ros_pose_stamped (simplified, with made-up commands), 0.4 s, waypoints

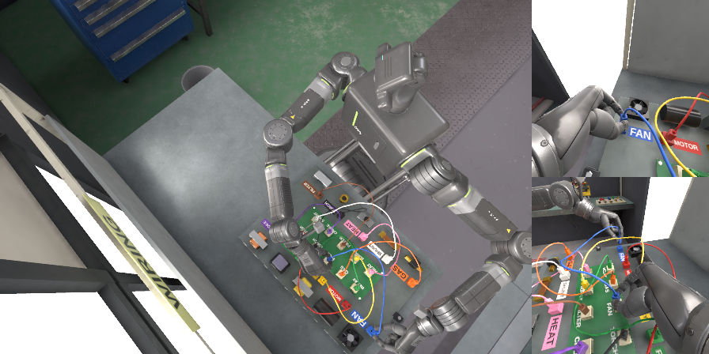R 432 268 84, -58 19 -79, 31 95 1, 3, tips 15 32 124, 16 56 125, 6 45 64, -10 43 56, -22 41 51. L 429 528 76, 43 -46 -78, -74 -67 -1, 1, tips 15 -36 124, 16 -60 125, 7 -45 63, -10 -43 57, -22 -42 51. Base. Camera 647 241 1169, -17 -29 -94, -85 53 -1
right_pose: {position: {x: 0.4316, y: 0.2683, z: 0.0837}, orientation: {x: -0.146, y: -0.936, z: -0.054, w: 0.316}}
right_gripper: {position: 0.0030}
right_thumb: {thumb_x: 0.0150, thumb_y: 0.0325, thumb_z: 0.1243}
right_index: {index_x: 0.0161, index_y: 0.0561, index_z: 0.1255}
right_middle: {middle_x: 0.0065, middle_y: 0.0449, middle_z: 0.0638}
right_ring: {ring_x: -0.0101, ring_y: 0.0427, ring_z: 0.0564}
right_little: {little_x: -0.0219, little_y: 0.0414, little_z: 0.0511}
left_pose: {position: {x: 0.4289, y: 0.5282, z: 0.0761}, orientation: {x: 0.862, y: -0.383, z: 0.305, w: 0.131}}
left_gripper: {position: 0.0010}
left_thumb: {thumb_x: 0.0153, thumb_y: -0.0362, thumb_z: 0.1241}
left_index: {index_x: 0.0157, index_y: -0.0595, index_z: 0.1250}
left_middle: {middle_x: 0.0069, middle_y: -0.0448, middle_z: 0.0633}
left_ring: {ring_x: -0.0101, ring_y: -0.0428, ring_z: 0.0566}
left_little: {little_x: -0.0217, little_y: -0.0418, little_z: 0.0515}
base: {forward: 0.0000, left: 0.0000, turn_left: 0.000}

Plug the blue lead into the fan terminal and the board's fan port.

right_pose: {position: {x: 0.4316, y: 0.2683, z: 0.0805}, orientation: {x: -0.147, y: -0.936, z: -0.053, w: 0.314}}
right_gripper: {position: 0.0000}
right_thumb: {thumb_x: 0.0165, thumb_y: 0.0410, thumb_z: 0.1219}
right_index: {index_x: 0.0170, index_y: 0.0481, index_z: 0.1236}
right_middle: {middle_x: 0.0064, middle_y: 0.0446, middle_z: 0.0632}
right_ring: {ring_x: -0.0106, ring_y: 0.0422, ring_z: 0.0561}
right_little: {little_x: -0.0213, little_y: 0.0407, little_z: 0.0516}
left_pose: {position: {x: 0.4294, y: 0.5282, z: 0.0725}, orientation: {x: 0.862, y: -0.384, z: 0.304, w: 0.130}}
left_gripper: {position: 0.0000}
left_thumb: {thumb_x: 0.0162, thumb_y: -0.0430, thumb_z: 0.1222}
left_index: {index_x: 0.0166, index_y: -0.0536, index_z: 0.1231}
left_middle: {middle_x: 0.0069, middle_y: -0.0448, middle_z: 0.0638}
left_ring: {ring_x: -0.0106, ring_y: -0.0424, ring_z: 0.0562}
left_little: {little_x: -0.0220, little_y: -0.0418, little_z: 0.0518}
